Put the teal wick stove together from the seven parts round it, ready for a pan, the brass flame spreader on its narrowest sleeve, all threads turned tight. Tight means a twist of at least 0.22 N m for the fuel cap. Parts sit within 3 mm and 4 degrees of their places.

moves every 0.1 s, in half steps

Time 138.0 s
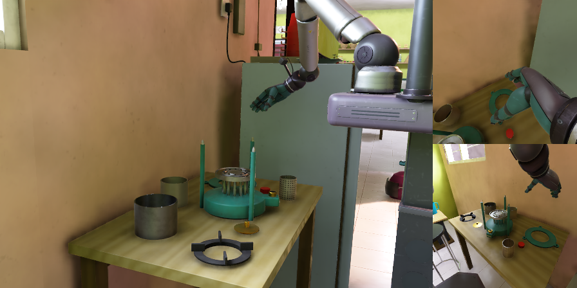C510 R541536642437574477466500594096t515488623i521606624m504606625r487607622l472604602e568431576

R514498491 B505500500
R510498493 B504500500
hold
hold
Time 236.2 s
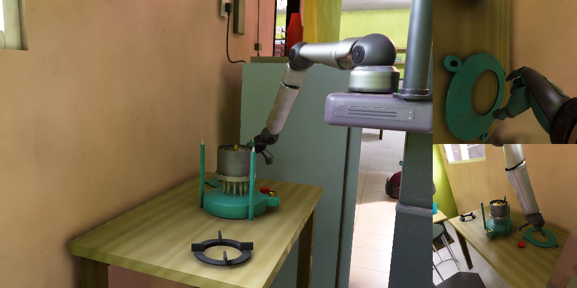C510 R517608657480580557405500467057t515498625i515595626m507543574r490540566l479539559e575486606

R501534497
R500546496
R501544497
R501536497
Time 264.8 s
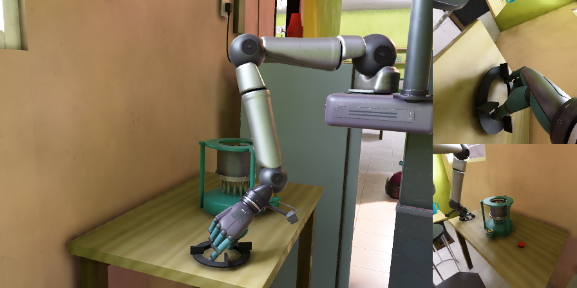C510 R501618485457587526447499415057t517494625i516587626m506544575r490540566l479539560e518489521

hold
Rt497473487i502530492
Rt497474488
Ri502530492
Ri503530491
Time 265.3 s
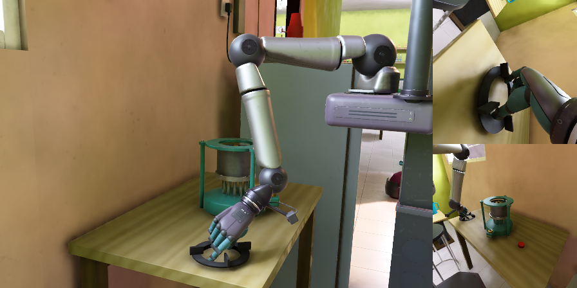C510 R501618485457586526447499415056t516495625i516588626m506544575r490540566l479539560e518489521

Rt499474488i503530491
Rt500474488i503530491
Rt502473489
Rt498474489
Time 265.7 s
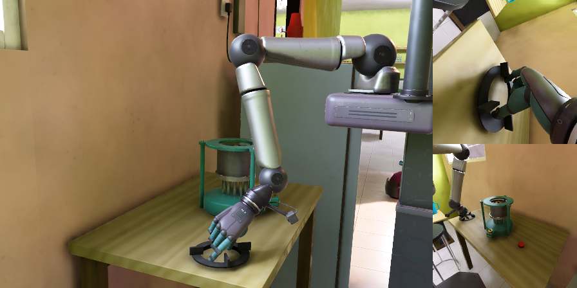C510 R501618485457586526447499415055t517496625i516589626m506544575r490540566l479539560e518489521

Rt498474489i502529492
Rt500473489
Rt500473489
Ri502526493
Ri501526493
Rt500472489i501525493
hold
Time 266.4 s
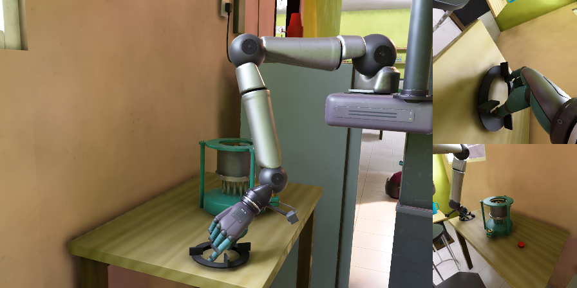C510 R501618485457586526447499415055t516498626i516591626m506544575r490540566l479539560e518489521

Rt500473489
Ri501526492
hold
Rt500474490
Rt501474490
Rt500475490
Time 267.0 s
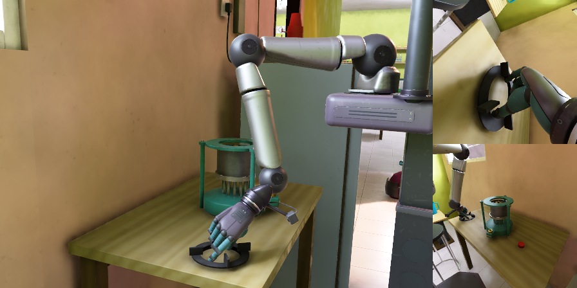C510 R501618485457586526447500415055t516498625i516591626m506544575r490540566l479539560e518489520

Rt501475491
hold
Rt500476491i501526492
hold
Rt501477492
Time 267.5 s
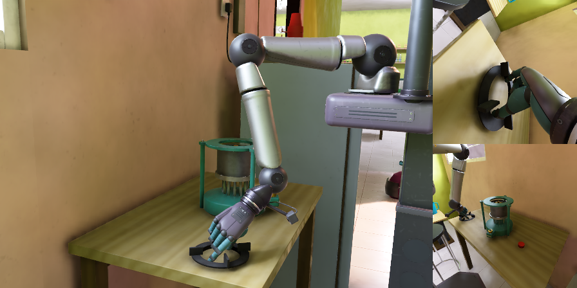C510 R501618485457586526447500415054t516498625i516592626m506544575r490540566l479539560e518489520

Rt501477492
hold
Rt503478493i501525492
hold
R503498501t502477493
R503496501t501477493i500524493
R503490501i500523494
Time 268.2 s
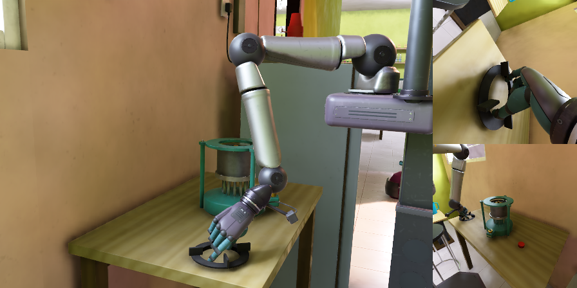C510 R501618485458587527447501415054t517500625i516593626m506544575r490540566l479539560e518488520

R503484501i500522494
R503478501
R502476499
R502478499i499523492
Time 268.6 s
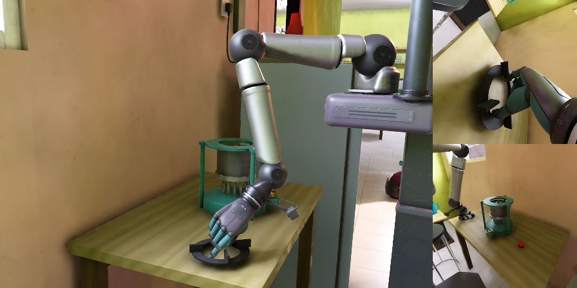C510 R501615485458587527447501415054t517499625i517592627m506544575r490540566l479539560e518486520

R500480500
R503486501
R503490501
Ri498523493
